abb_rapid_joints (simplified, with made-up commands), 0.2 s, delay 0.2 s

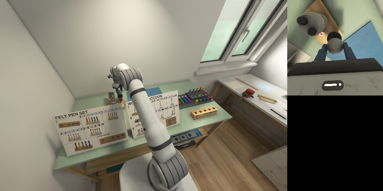R joints -10 53 62 0 65 -39, 742 127 154, 1 1 -100, 76 -65 0, 46. Torso joints 538. Base. Camera 3 125 755, 70 -23 -68, -31 -95 0
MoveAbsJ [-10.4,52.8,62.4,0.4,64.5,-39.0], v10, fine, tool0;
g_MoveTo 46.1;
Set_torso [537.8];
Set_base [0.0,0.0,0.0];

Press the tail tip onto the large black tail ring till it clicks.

MoveAbsJ [-10.8,54.2,62.0,0.6,63.3,-38.7], v30, fine, tool0;
g_MoveTo 37.6;
